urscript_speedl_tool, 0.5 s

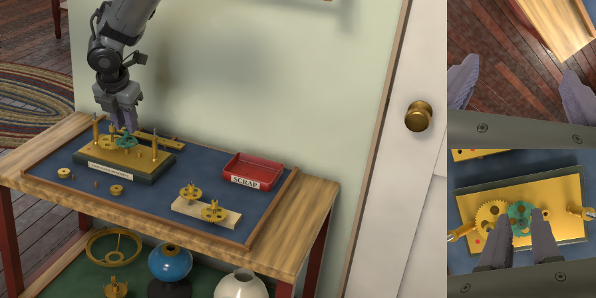R -184 606 1151, 14 94 30, 92 0 -40, 24. L -516 506 1271, 14 99 -7, 30 -11 -95, 94. Base. Camera 723, 3 50 87, 100 -6 0

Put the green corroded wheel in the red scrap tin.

speedl(in_tool([-0.010, 0.000, 0.029, 0.00, 0.00, 0.00]), a=5) # right
rq_move(255) # right
speedl(in_tool([0.000, 0.000, 0.000, 0.00, 0.00, 0.00]), a=5) # left
rq_move(0) # left
set_base([0.000, 0.000, 0.000])
